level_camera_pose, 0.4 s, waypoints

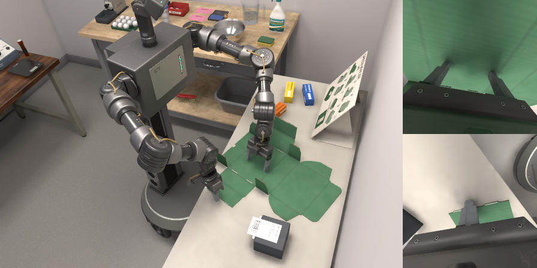R -69 1278 838, 15 97 -21, -54 26 80, 0. L 123 1275 1012, -17 97 -17, 71 0 -71, 90. Base. Camera 1292, -8 72 69, 99 11 0
R483819460515597479446526580000 L531819503483597483571500429090 B500500500

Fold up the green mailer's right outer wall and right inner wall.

R484819461515597479445526580000 L531822503483597483571500429090
